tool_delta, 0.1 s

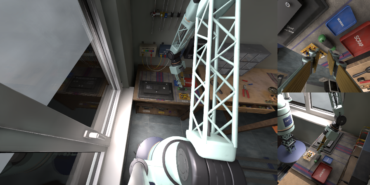R 454 771 599, 44 83 -35, 78 -15 61, 27. Camera 882, 0 84 54, 100 0 0

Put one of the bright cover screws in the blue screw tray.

R505492489525504533491
